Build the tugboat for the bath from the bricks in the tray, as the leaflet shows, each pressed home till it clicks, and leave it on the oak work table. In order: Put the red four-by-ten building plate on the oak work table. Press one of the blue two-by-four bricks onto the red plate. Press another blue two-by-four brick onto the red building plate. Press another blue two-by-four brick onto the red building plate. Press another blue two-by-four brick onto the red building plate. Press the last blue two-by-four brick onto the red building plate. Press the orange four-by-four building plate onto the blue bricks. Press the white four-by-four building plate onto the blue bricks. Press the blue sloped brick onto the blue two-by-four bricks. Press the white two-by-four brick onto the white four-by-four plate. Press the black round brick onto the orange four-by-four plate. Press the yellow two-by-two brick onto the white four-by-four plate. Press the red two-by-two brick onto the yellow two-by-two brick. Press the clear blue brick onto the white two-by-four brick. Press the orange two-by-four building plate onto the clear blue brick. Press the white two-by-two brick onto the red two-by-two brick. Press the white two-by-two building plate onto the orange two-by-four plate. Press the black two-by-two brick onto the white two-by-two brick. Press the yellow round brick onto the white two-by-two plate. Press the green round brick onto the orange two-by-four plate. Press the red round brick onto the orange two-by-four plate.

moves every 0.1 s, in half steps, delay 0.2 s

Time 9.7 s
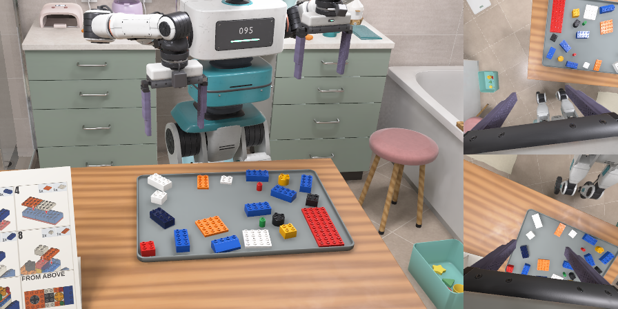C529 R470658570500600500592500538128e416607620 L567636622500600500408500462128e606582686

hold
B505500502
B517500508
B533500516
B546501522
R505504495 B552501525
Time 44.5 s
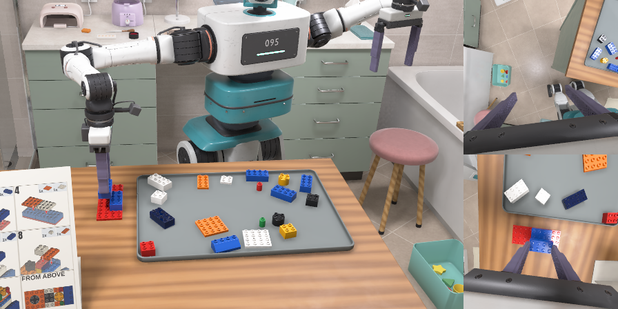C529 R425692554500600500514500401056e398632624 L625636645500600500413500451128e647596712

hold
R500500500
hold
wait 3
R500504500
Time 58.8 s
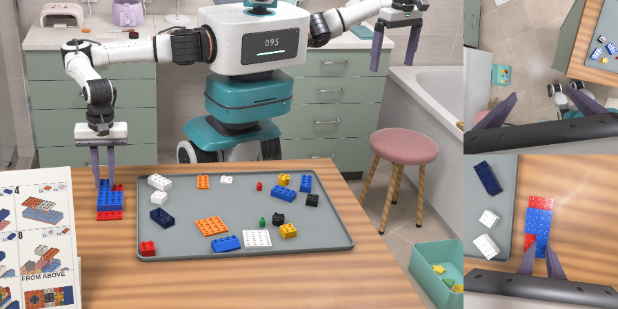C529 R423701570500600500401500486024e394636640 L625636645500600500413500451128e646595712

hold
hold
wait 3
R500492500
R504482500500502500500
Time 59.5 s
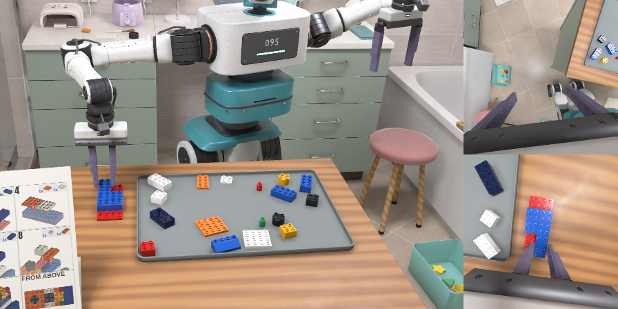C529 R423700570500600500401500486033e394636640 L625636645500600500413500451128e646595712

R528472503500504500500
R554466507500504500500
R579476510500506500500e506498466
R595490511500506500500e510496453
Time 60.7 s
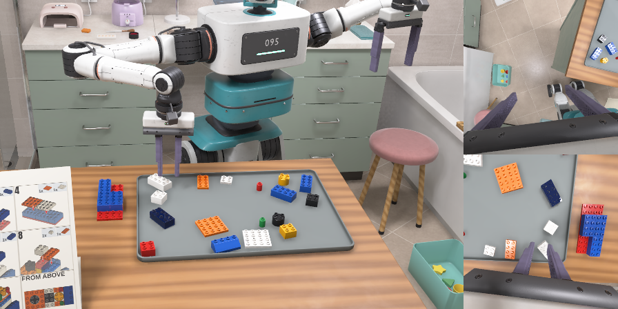C529 R474694576499600500400499498033e406628607 L625636645500600500413500451128e646595712

R601500511500506498500
R601500513500508498500
R603500513500508498500e591478431
R601500511500508498500e593476441
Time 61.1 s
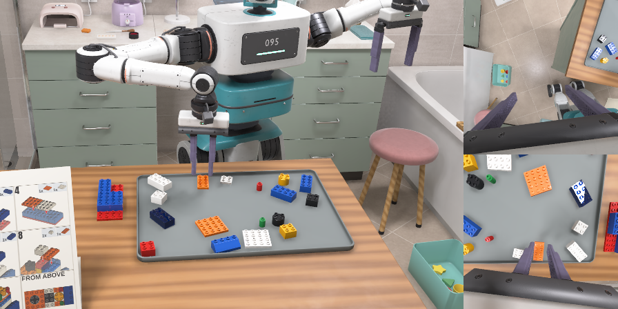C529 R496694579499600500400500504033e422623589 L625636645500600500413500451128e646595712

R601500511500506498500
R601498513500506500500
R603498513500506498500
R601500511500506498500
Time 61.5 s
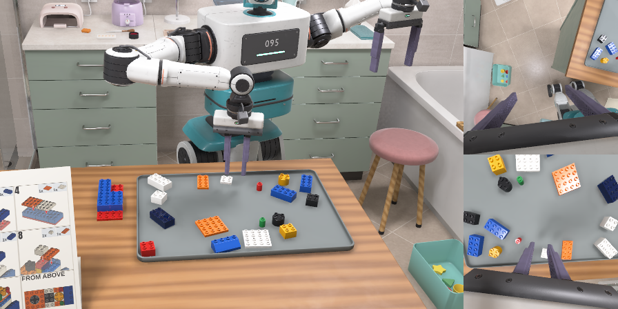C529 R516694581499600500400499508033e445619577 L625636645500600500413500451128e646595712

R601502511500506498500
R601500511500508498500
R597500511500508498500e594496497
R591502511500506498500e588494504
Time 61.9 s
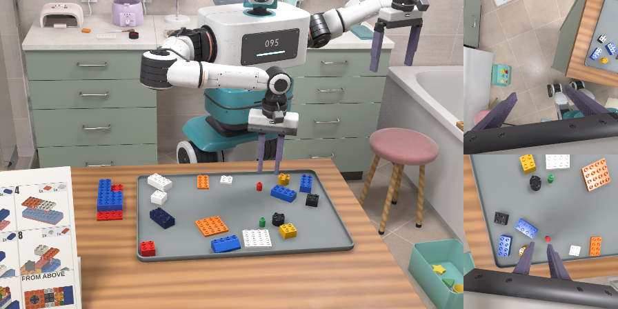C529 R542694584499600500401499515033e468619573 L625636645500600500413500451128e646595712

R577506510500504498500
R558510507
R536514502498502498500
R516516501
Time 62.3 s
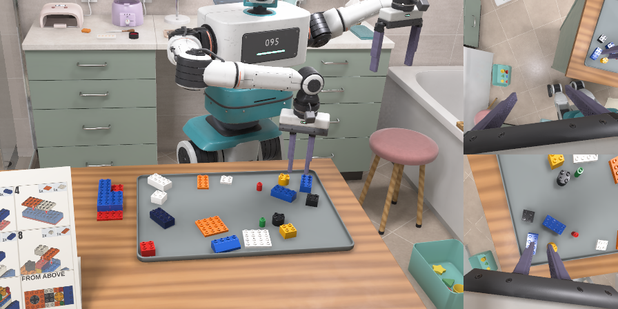C529 R558695586499600500402499518033e486619574 L625636645500600500413500451128e646595712

R504512500
hold
hold
hold
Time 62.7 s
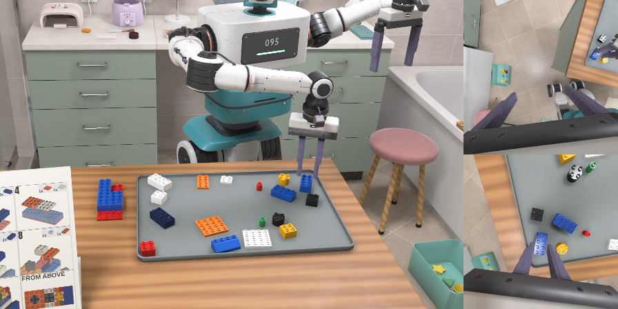C529 R561697587500600500402500519033e488620574 L625636645500600500413500451128e646595712

hold
R500508500
R500516500
R500518500
R502514500
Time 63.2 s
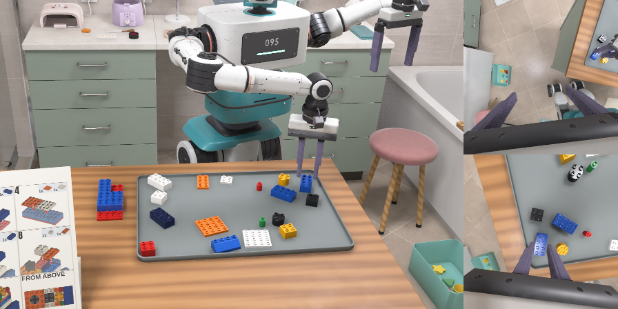C529 R561699587500600500402500519033e488621574 L625636645500600500413500451128e646595712

hold
R500502500
R498500500502500500466
hold
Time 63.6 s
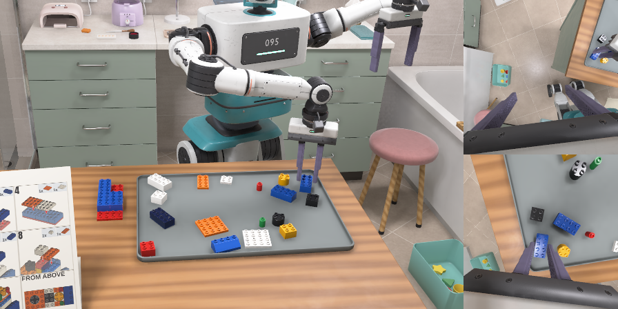C529 R561701587500600500402500519033e488622574 L625636645500600500413500451128e646595712

hold
hold
hold
hold
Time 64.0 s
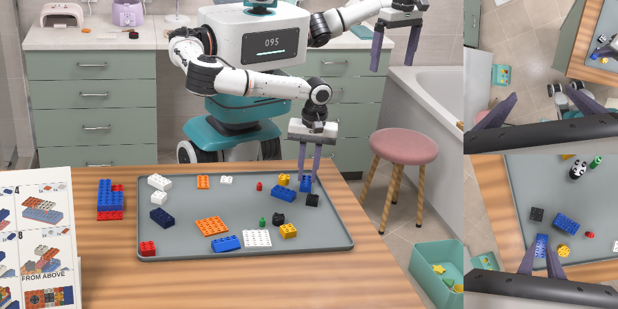C529 R561701587500600500402500519024e488622574 L625636645500600500413500451128e646595712

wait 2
R500472500
R496446498
R474444497500498500500
R444456493500494500500
R417474490500494500500
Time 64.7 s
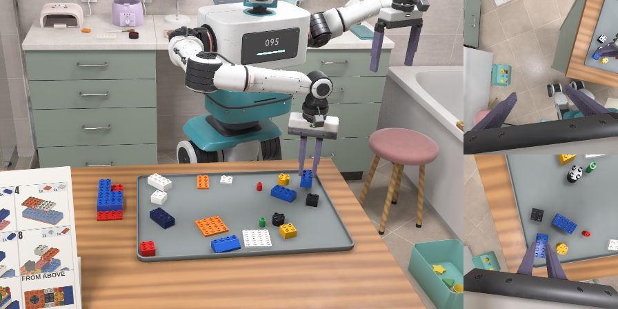C529 R559692586500600500402500518024e484618574 L625636645500600500413500451128e646595712

R401492489500494502500
R397500489500492502500
R397502489500492502500
R397502487502492502500
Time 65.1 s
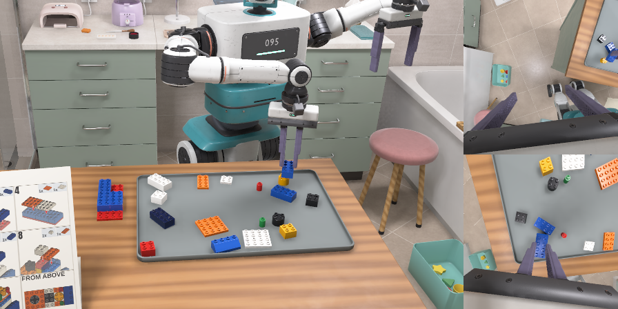C529 R541689584501600499401501513024e463617573 L624636645500600500413500451128e647595712

R395500487502492502500
R395500489500494502500e398502537
R397500489500494502500
R397500487500492502500
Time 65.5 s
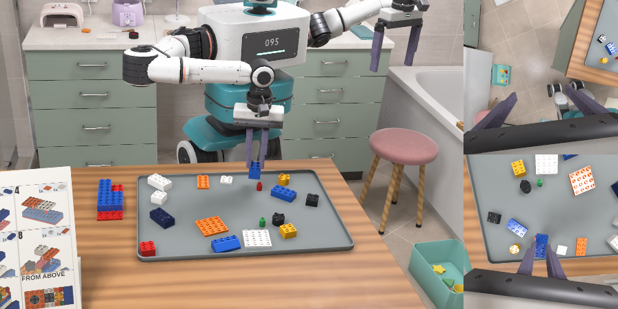C529 R518689581501600500400501507024e439618579 L625636645500600500413500451128e646595712

R397500487500492502500
R397500487500492502500
R397500487500492502500
R397502487500494502500
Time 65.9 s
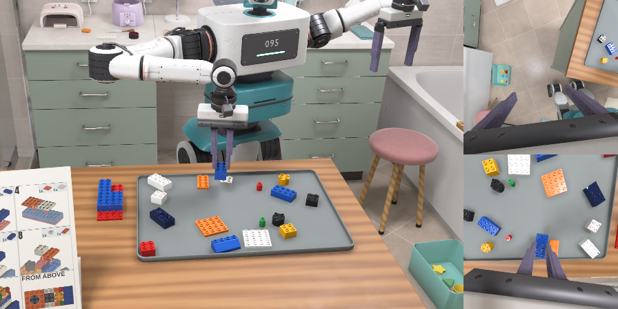C529 R492689578501600500400501501024e418623593 L624636645500600500413500451128e646596712

R397502489500494502500
R397500489500492502500
R397500487500492502500
R397500487500492502500
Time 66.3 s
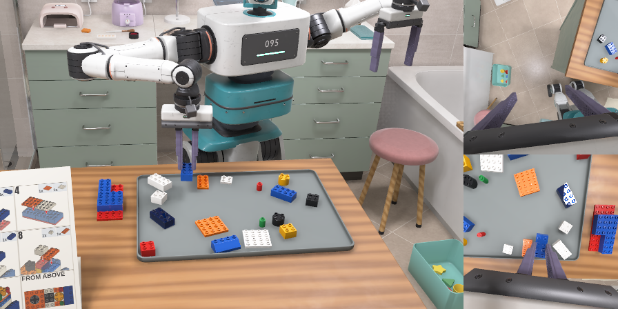C529 R469689576501600500400501495024e403629612 L624636645500600500413500451128e646596712

R397500487500492502500
R399500489500492502500e479522565
R405502489498494500500
R421506490498494500500
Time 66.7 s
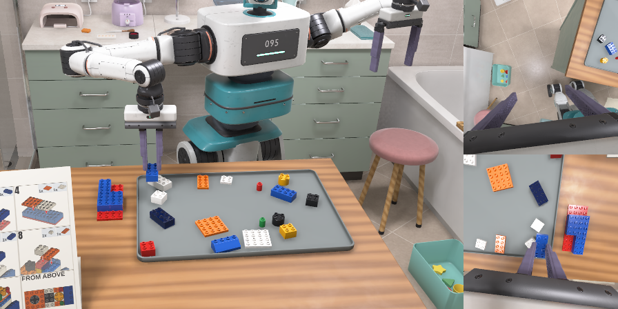C529 R448689573500600500400500490024e396634628 L625636645500600500413500451128e646595712

R438510493500496502500
R464514494
R484516497
R494512498
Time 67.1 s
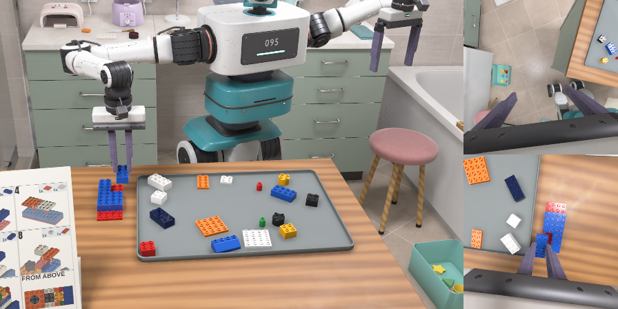C529 R432691572501600500401501487024e395635636 L625636645500600500413500451128e646595712

R498504500
hold
hold
hold
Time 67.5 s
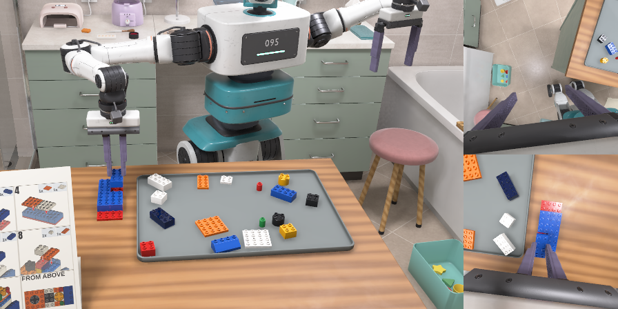C529 R431693571500600500401500487024e395635636 L625636645500600500413500451128e646595712

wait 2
R500504500500498500500
R500510500
R500520502500498500500
R500526502e500506504
R498520498
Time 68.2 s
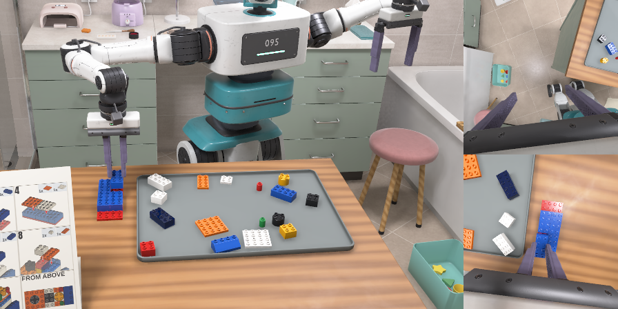C529 R431695572500600500401500485024e394635637 L625636645500600500413500451128e646595712

R498512496
R498508498
R500506498
R500506500
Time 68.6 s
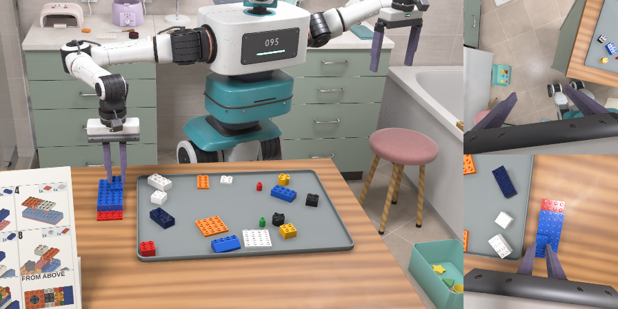C529 R431699571500600500401500485024e395636637 L625636645500600500413500451128e646595712

R500506500
R500506500
R500506500
hold
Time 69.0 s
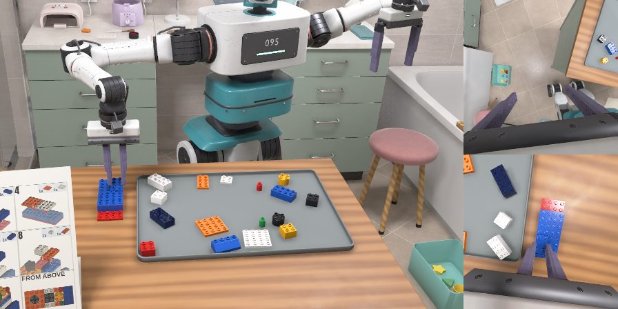C529 R431699571500600500401500485024e394636637 L625636645500600500413500451128e646595712

hold
R500498500
R500494500
R500494500
hold
R500500498500502500500
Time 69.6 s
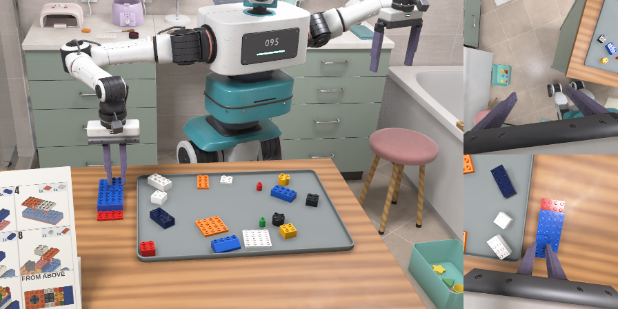C529 R431699571500600500401500485024e394636637 L625636645500600500413500451128e646595712

R500502498
R500506500
R500506500
R500506500
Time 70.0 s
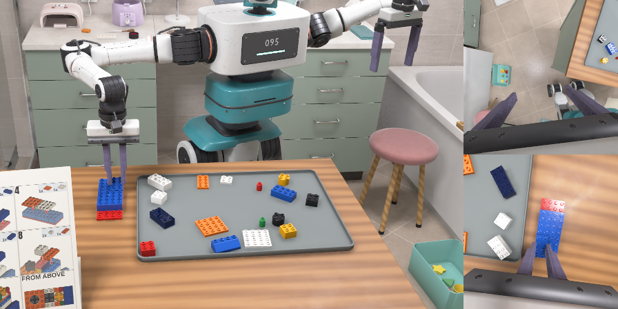C529 R431699571500600500401500486024e395635637 L625636645500600500413500451128e646595712

hold
hold
R500486500
R500468500
R502466502
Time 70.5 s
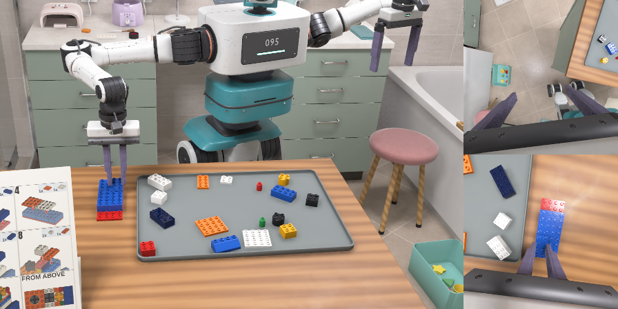C529 R431698571500600500401500486024e395635637 L624636645500600500413500451128e646595712

R504474504e502508496
R502486502e502506496
R500496500502500500500
hold
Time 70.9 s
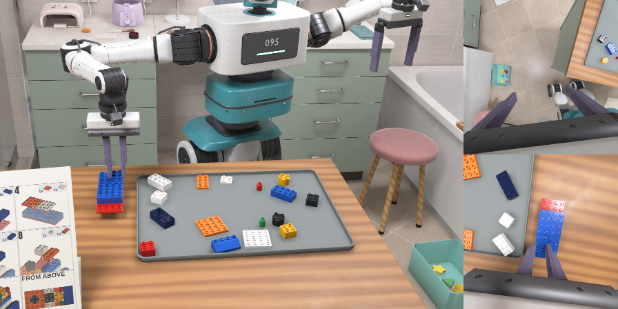C529 R431693571500600500401500486024e395636636 L625636645500600500413500451128e646595712

hold
hold
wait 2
R500510500
R500520500
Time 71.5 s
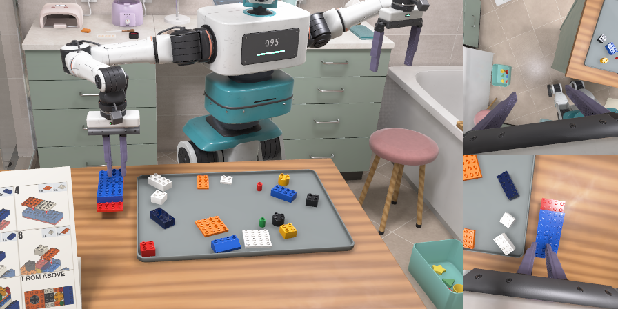C529 R431693571500600501401500486024e395636636 L625636645500600500413500451128e646595712

R500522500
R500520500
R500516500
R500512500
